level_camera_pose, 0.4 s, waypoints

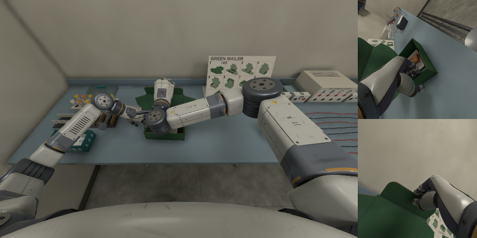R -73 368 471, 3 59 81, 3 -81 59, 1, tips 15 38 125, 24 54 127, 4 53 125, -13 56 121, -27 55 109. L -203 545 388, 3 98 18, -100 2 4, 33, tips 15 -23 124, 21 -71 125, 4 -71 125, -13 -72 121, -27 -73 109. Base. Head 0 52. Camera 636, 0 79 62, 100 0 0
R482592368503559581503419559001t500500500i500500500m500500500r500500500l500500500 L449636347503598518400502504033t500500500i500500500m500500500r500500500l500500500 B500500500 E500500

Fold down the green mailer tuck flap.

R481598368504540592502408540000t503528487i496481492m501495497r501496499l500498500 L449639347501598517400500504036i501493502m500499500r500501500 E499500
